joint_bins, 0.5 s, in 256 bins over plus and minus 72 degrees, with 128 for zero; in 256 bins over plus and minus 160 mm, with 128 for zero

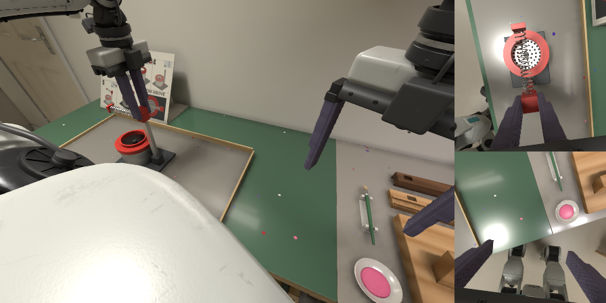R joints 118 0 -86 83 -62 97 -95, 366 72 277, 0 0 -100, 0 -100 0, 128. L joints 45 126 -43 106 -65 91 -72, 231 568 225, -1 0 -100, 89 46 -1, 25. Torso joints 298. Base. Camera 123 64 493, 47 57 -67, 77 -64 0

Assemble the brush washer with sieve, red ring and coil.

128 128 128 128 128 128 128 255 129 127 120 132 125 120 129 1 128 128 128 128
